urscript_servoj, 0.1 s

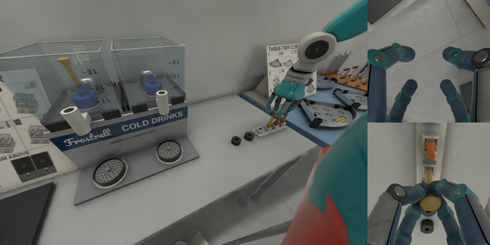R joints 36 105 -88 113 84 -36 -102, 226 -559 832, 0 0 -100, -53 85 0, 7, tips 0 -7 123, 9 0 124, 0 13 124, -11 0 123. L joints 94 105 -122 135 -99 57 -45, 272 428 943, 1 0 -100, 0 -100 0, 45, tips 0 30 123, 29 0 123, 0 -29 123, -29 0 123. Torso joints 500. Base. Head -38 40. Camera 143 -53 1103, 60 -47 -64, -62 -79 0
servoj([0.6287, 1.8331, -1.5342, 1.9770, 1.4679, -0.6266, -1.7747]) # right
rq_move(241) # right
set_thumb([0.000, -0.007, 0.123]) # right
set_index([0.009, 0.000, 0.124]) # right
set_middle([0.000, 0.013, 0.124]) # right
set_ring([-0.011, 0.000, 0.123]) # right
servoj([1.6323, 1.8379, -2.1247, 2.3563, -1.7265, 0.9927, -0.7793]) # left
rq_move(164) # left
set_thumb([0.000, 0.030, 0.123]) # left
set_index([0.029, 0.000, 0.123]) # left
set_middle([0.000, -0.029, 0.123]) # left
set_ring([-0.029, 0.000, 0.123]) # left
set_torso([0.500])
set_base([0.000, 0.000, 0.0000])
set_head([-0.6646, 0.6968])

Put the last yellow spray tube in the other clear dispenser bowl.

servoj([0.6618, 1.9194, -1.4976, 2.0390, 1.5386, -0.6864, -1.8562]) # right
rq_move(255) # right
set_thumb([0.000, 0.002, 0.118]) # right
set_index([-0.007, 0.000, 0.114]) # right
set_middle([0.000, -0.004, 0.114]) # right
set_ring([0.003, 0.000, 0.115]) # right
rq_move(162) # left
set_index([0.030, 0.000, 0.123]) # left
set_middle([0.000, -0.030, 0.123]) # left
set_ring([-0.030, 0.000, 0.123]) # left
set_base([0.000, 0.000, -0.0001])
